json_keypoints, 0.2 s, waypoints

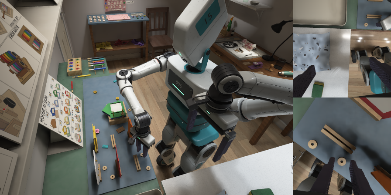R 388 80 45, 0 0 -100, 33 -94 0, 36. L 287 334 403, 0 0 -100, 0 -100 0, 128. Base. Camera 634 570 912, -36 -67 -65, -89 45 3
{"right": {"points": [388.4, 80.8, 164.6, 378.9, 106.5, 44.5, 397.4, 54.0, 44.7]}, "left": {"points": [286.7, 334.1, 523.1, 286.8, 260.1, 403.1, 286.8, 408.1, 403.1]}, "base": [0.0, 0.0, 0.000]}

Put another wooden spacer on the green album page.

{"right": {"points": [386.9, 80.9, 150.6, 377.4, 106.7, 30.5, 396.0, 54.2, 30.7]}}
